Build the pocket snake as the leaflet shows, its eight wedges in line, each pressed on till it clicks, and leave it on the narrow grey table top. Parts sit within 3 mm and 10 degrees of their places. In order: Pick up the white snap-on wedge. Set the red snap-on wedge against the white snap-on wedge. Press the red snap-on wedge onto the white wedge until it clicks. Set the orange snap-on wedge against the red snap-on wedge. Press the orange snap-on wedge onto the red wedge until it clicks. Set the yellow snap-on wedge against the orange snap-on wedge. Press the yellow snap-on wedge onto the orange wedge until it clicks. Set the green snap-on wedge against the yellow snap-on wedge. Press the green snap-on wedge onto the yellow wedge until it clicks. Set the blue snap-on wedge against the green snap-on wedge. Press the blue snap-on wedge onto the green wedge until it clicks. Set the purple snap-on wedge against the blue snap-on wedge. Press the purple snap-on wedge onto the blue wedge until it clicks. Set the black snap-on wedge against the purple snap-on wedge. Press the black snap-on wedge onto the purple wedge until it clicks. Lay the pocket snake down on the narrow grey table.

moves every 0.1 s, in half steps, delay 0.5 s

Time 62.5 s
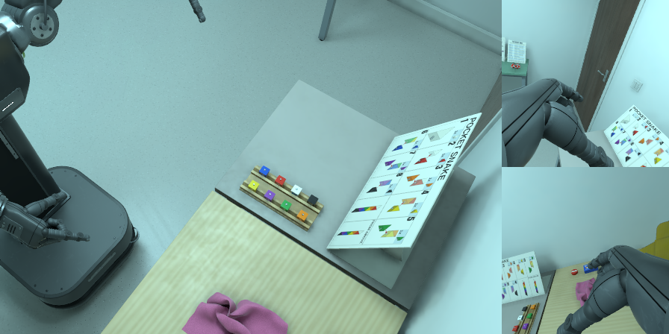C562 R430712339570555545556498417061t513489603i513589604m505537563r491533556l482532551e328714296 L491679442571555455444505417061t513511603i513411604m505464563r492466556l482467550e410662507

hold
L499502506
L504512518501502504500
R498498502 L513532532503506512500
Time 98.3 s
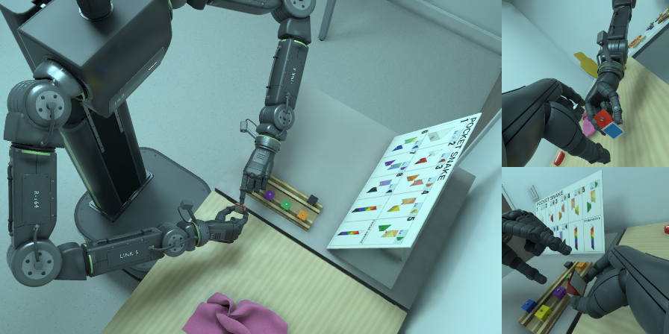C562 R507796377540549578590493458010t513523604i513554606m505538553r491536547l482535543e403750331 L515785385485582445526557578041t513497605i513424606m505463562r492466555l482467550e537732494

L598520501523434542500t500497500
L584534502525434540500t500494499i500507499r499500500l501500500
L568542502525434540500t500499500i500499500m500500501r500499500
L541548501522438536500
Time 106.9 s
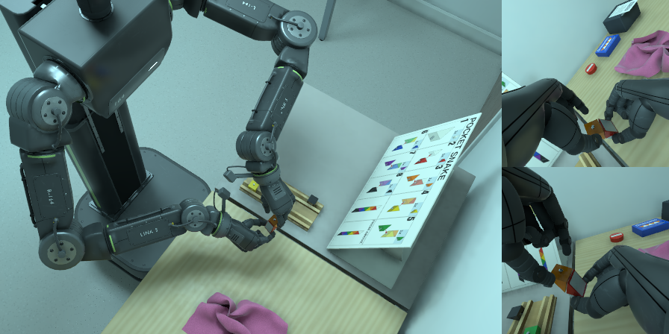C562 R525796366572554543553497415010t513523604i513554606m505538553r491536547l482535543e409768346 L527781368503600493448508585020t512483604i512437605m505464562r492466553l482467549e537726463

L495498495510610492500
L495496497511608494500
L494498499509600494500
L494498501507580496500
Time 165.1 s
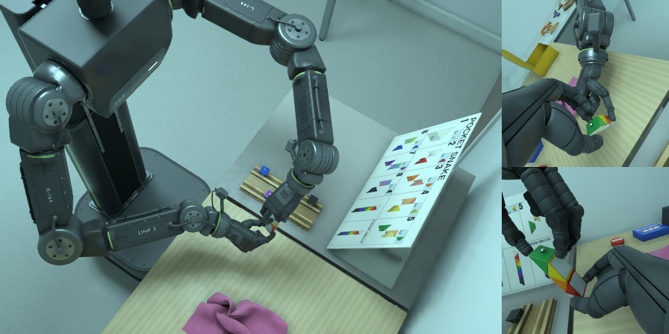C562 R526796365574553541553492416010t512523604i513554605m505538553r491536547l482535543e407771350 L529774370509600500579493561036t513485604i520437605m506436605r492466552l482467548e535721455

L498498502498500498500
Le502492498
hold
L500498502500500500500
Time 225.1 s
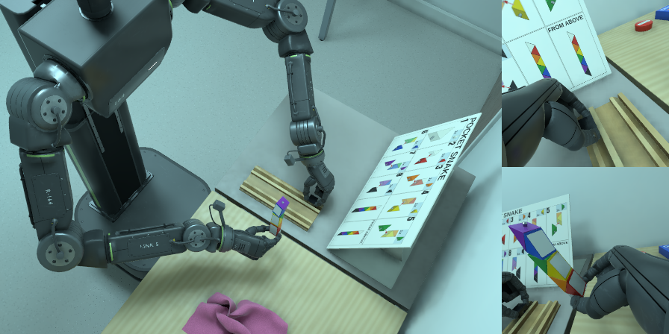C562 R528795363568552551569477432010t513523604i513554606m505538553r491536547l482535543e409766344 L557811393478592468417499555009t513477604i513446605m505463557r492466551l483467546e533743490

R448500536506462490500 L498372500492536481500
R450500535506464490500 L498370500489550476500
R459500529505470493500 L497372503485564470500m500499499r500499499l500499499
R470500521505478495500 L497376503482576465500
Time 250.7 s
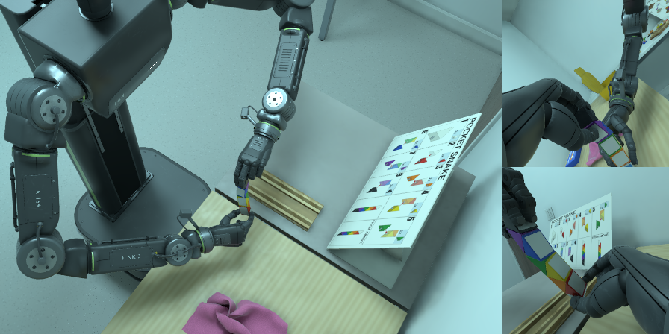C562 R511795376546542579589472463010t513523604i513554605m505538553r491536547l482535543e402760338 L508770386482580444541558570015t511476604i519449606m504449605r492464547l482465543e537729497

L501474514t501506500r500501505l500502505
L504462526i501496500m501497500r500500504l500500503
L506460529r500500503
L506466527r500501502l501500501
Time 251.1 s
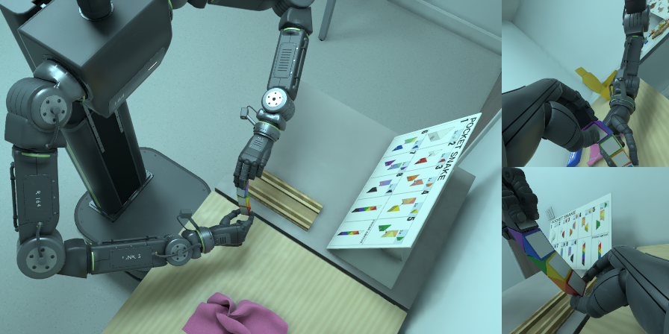C562 R511795376546542579589472463010t514523604i513554605m505538553r491536547l482535543e402761338 L508770386482580443540559570022t512480604i519445606m504444606r492464548l482465543e537730497

L504478520r500500502l501500501
Rt501515495 Lr500500502l500500501
Ll500500501
Lr500500501l500500501
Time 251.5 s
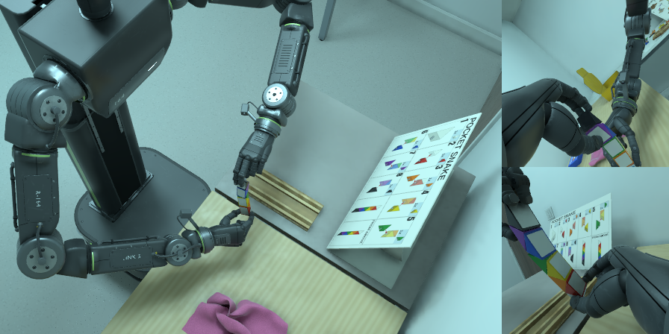C562 R511795376546542579589472463010t514523604i513554605m505538553r491536547l482535543e402761338 L509765388482580443540559570036t512486604i520437606m504437606r492466552l481467547e537726501

hold
hold
L498500498t500502501i500497500m501497500l500500501
L497502497
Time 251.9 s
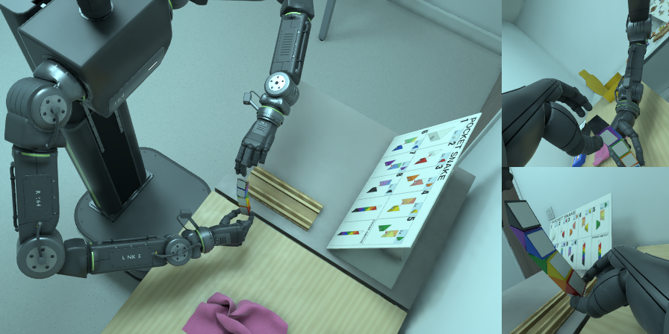C562 R511795376546542579589472463010t513523604i513554606m505538553r491536547l482535543e402760338 L510762391482580443540559570036t512486604i520437606m505437606r492466555l482467548e537724503

L498506492498500502500t500502500
L498508490497500503500l501501500
L495510489495502505500
L495510487495502503500
L495514487495500505500
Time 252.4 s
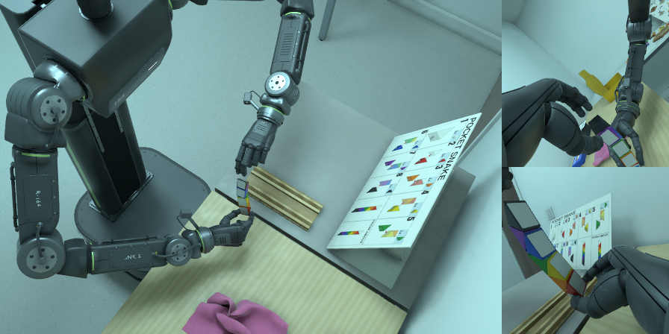C562 R511795376546542579589472463009t513524604i513554606m505538553r491536547l482535543e402760338 L510762391482580443540559570039t512487605i520435606m505435606r492466555l482467550e537724503

L495518487497500503500
L495520489
L496520491
L496518493
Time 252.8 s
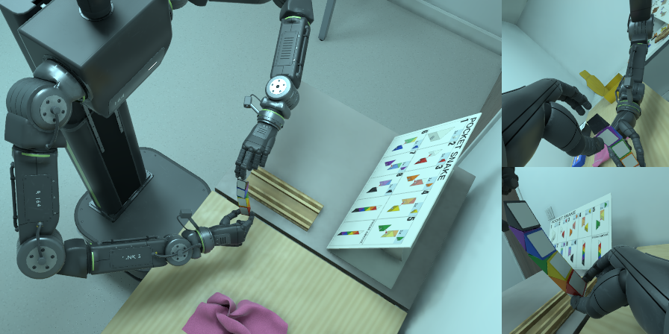C562 R511795376546542579589472463009t513524604i513554606m505538553r491536547l482535543e402760338 L509763389480579441539561569041t512488604i520434606m506434606r492466555l482467550e536729502

L495516495
L497512497
L498508498t500497500i500503500m500504500
Lt500491500i500505500m500506500
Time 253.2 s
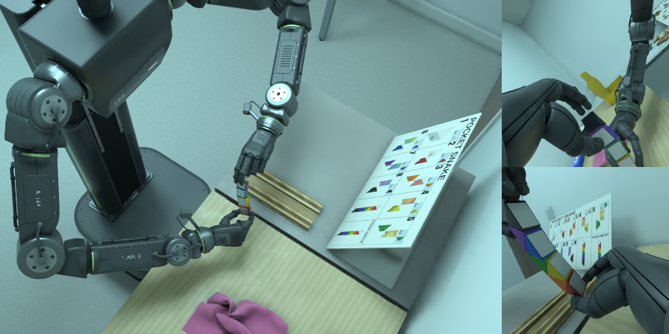C562 R511795376546542579589472463009t513524604i513554606m505538553r491536547l482535543e402760338 L509767387478577440538563567042t512488604i520434606m506434606r492466555l482468550e536734500

L498500500500502502500t500493500i500506500
Li500506500m500506500
Lt500496500i500506500m500505500
Lt500501500i500502500m500501500
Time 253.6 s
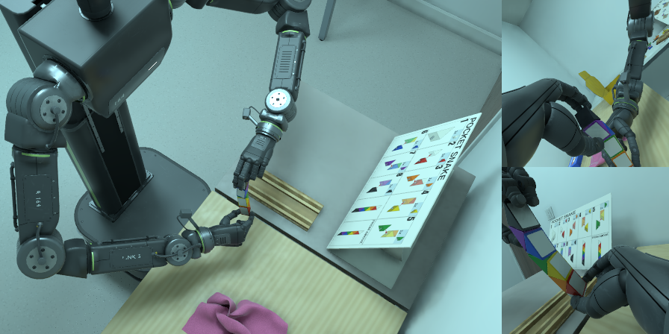C562 R511795376546542579589472463009t513524604i513554606m505538553r491536547l482535543e402760338 L509770385478577440538563567041t512488604i520434606m506435606r492466555l482468550e535736499

Lt501492498i499505498m500504498r500500499
Lt500498500i500503500m500503500r500500501
Lt500496500i500505500m500505500r500500501
Lt500503501m500504501
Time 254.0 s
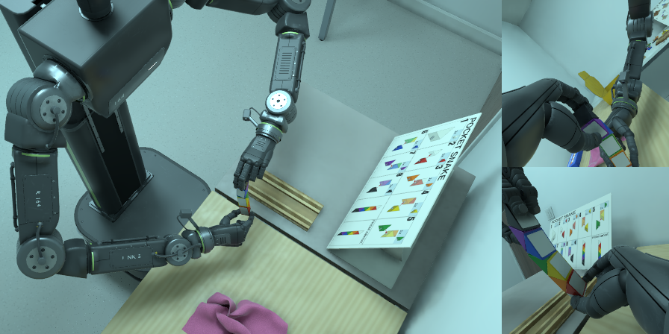C562 R511795376546542579589472463009t513524604i513554606m505538553r491536547l482535543e402760338 L509770385477577441538563567026t512480604i520442606m506442606r492466555l482468550e535736498

Li500505500m500505500
Li500500499m500506500
Li500499500m500506500
Lt500491498i499504499m499503498r500500499
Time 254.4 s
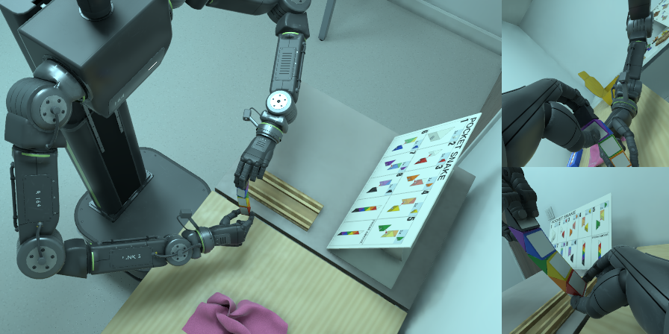C562 R511795376546542579589472463009t513524604i513554606m505538553r491536547l482535543e402760338 L509770385477577441538563567019t513477604i520446605m506446605r492467556l482468550e535736498

Lt501479494i499510498m499507496r500500498l500499498
Lt503469488i498515494m499512492r500500497l500500498
Lt503470487i498515494m499514492l501500498
Li497515494m499515492r500500497l501500498
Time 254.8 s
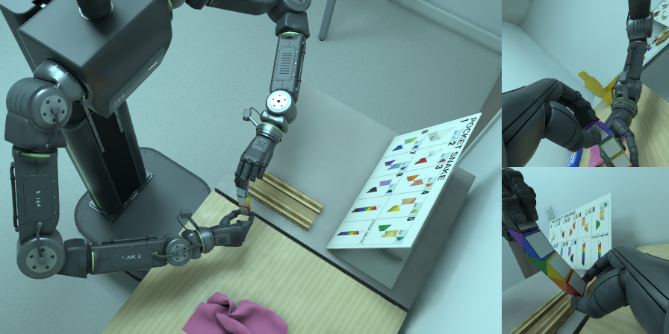C562 R511796376546542579589472463009t513524604i513554606m505538553r491536547l482535543e402761338 L509770385477577441538563567018t513480605i520448605m506451606r492467556l482468550e535736498

hold
Lt503472488i496515494m498515492r500500498l500500498
Lr500500498l500500498
Lm497516491r500500498
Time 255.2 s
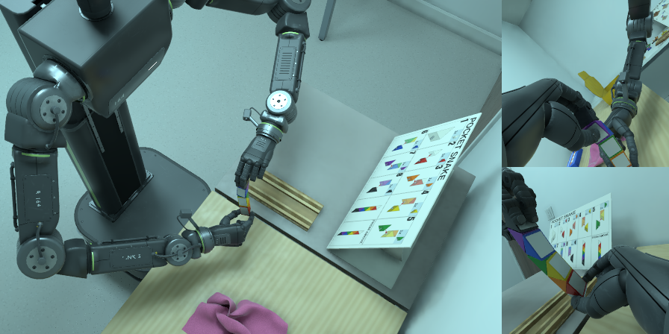C562 R511795376546542579589472463009t513524604i513554606m505538553r491536547l482535543e402760338 L509770385477577441538563567012t513476604i521451605m506450605r492467553l482467548e535736498

Lr500500498l500500498
Rt501513496 Li498516493r500499498l500499499
Lm499515492l500499499
hold
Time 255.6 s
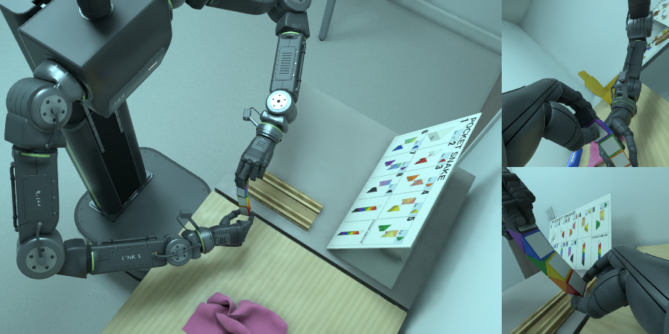C562 R511795376546542579589472463009t513524604i513554606m505538553r491536547l482535543e402760338 L509770385477577441538563568012t513475604i520450605m503451605r492467551l483467546e535736498

Lr499499499l500499499
hold
hold
Lr500499499
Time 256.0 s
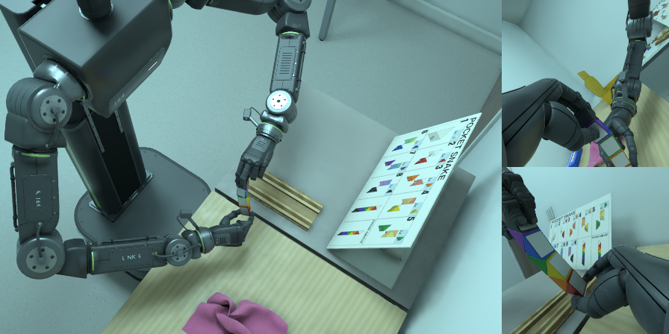C562 R511795376546542579589472463009t513524604i513554606m505538553r491536547l482535543e402760338 L509770385477577441539563568012t513475604i521451605m507451605r492466549l482466544e535736498

Lt503471488
Lr500499499
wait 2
Lr500499500
hold
Lm496515491
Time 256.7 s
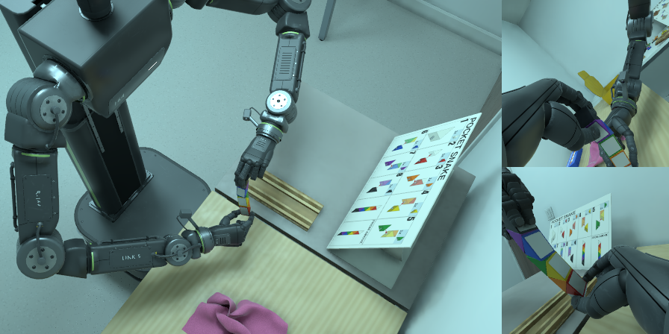C562 R511795376546542579589472463009t513524604i513554606m505538553r491536547l482535543e402760338 L509770385477577441538563568012t514475604i522451605m508451605r491464547l482465543e535736498

Lt503471487
hold
Lm502514492
hold
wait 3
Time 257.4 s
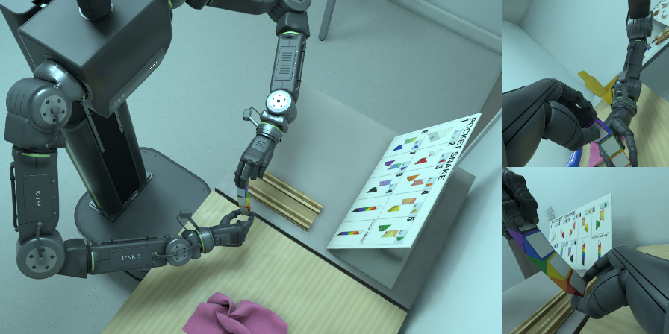C562 R511795376546542579589472463009t512524604i513555606m505538553r491536547l482535543e402760338 L509770385477577441539563568011t514476604i521451605m501452605r492464547l482465543e535736498

hold
hold
Rt503513497i502485495
hold
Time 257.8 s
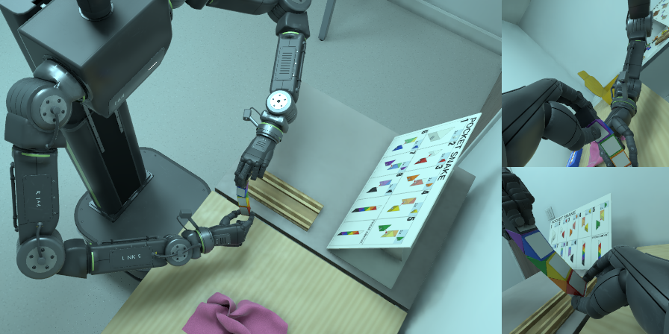C562 R511795376546542579589472463009t512524604i513554606m505538553r491536547l482535543e402760338 L509770385477577441539563568012t515476604i522451605m508451605r492464547l482465543e535736498

hold
hold
hold
Lt503471488
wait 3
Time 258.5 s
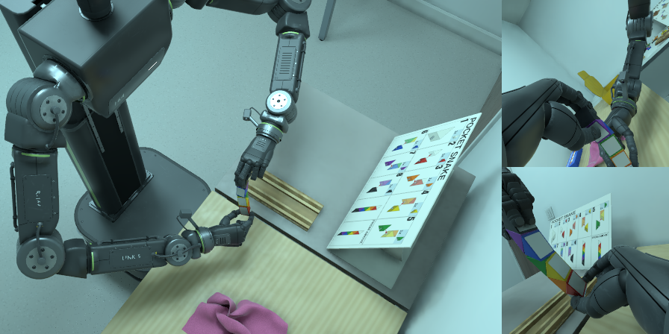C562 R511795376546542579589472463010t513523604i513554605m505538553r491536547l482535543e402760338 L509770385477577441539563568012t515476604i522451605m508451605r492464547l482465543e535736498

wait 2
Lt501485495i497508497m497508496
L498498500498498498500t500499500i500501500m500501500
Lt500501500i500499500m501499500
Lt500501500i501498500m501498500
L497498503t500501499i500498499m500498499
Lt500502499i500497499m500498499
L499494504t499507500i499491500m500489499r500502502l500500502
L499486506t499510501i499488501m499487500r500501502l500501503
L503474514t499506501m498490501r500502505l500502505
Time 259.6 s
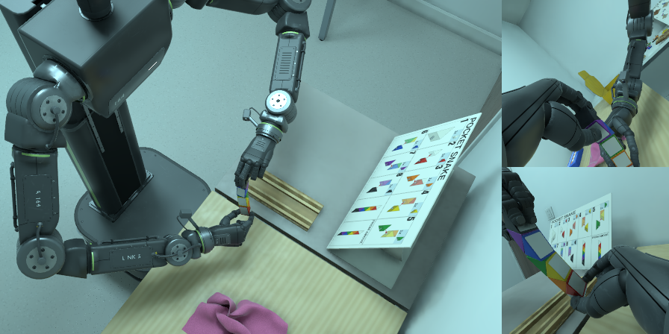C562 R511795376546542579589472463010t513523604i513554605m505538553r491536547l482535543e402760338 L509770385478577440538563567016t514478604i522450606m509450606r492464547l482465543e535736498

L506462525t499501500i499496500m497496500r500500504
L509462531r500501503l500500503
L508468529i499500500r500500502l501500501
Rt500514496i502486496 L507482521r500500502l501500501
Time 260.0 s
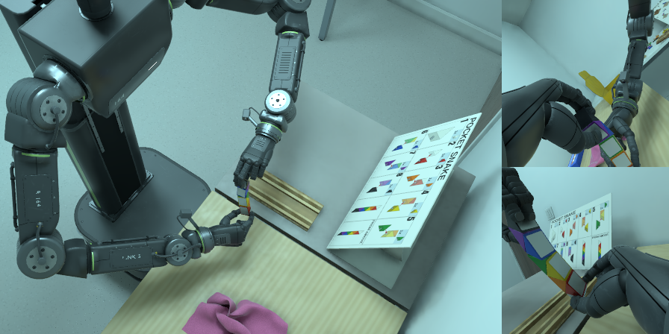C562 R511795376546542579589472463010t513523604i513554605m505538553r491536547l482535543e402761338 L509769386478577440538563567027t514482604i521443605m509443605r492465548l482465544e535735499

L503490512r500500502l500500501
Ll500500501
Lr500500501l500500501
hold
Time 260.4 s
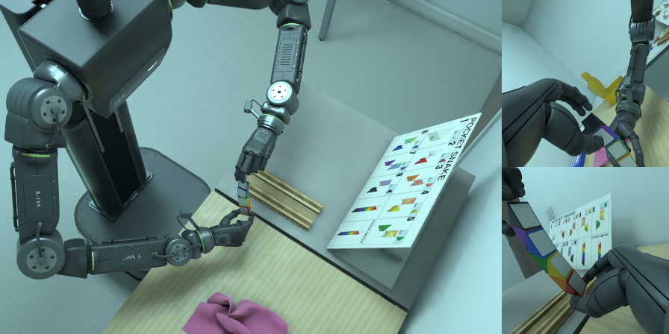C562 R511795376546542579589472463010t514523604i513554605m505538553r491536547l482535543e402761338 L510764390479577440538563567036t513485604i520437605m506436605r492466553l482467548e535731504

hold
R500498500502502502500 L498498500502502500500
R503498497505508503500 L500496498504504499500
R510496492508516508500 L505492493506506490500
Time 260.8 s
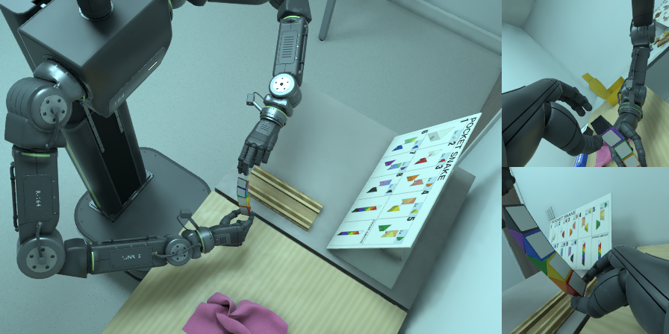C562 R511795376546542579589472463010t512523604i513554606m505538553r491536547l482535543e402760338 L511762391478577440538563567036t513485604i520437606m506436605r492466555l482467550e535731505

R517494486513522512500 L514486489506508482500
R523494483518530517500 L521482483503508469500
R524494480521534520500 L528480478501506457500
R526494480521536522500 L536486470497506449500
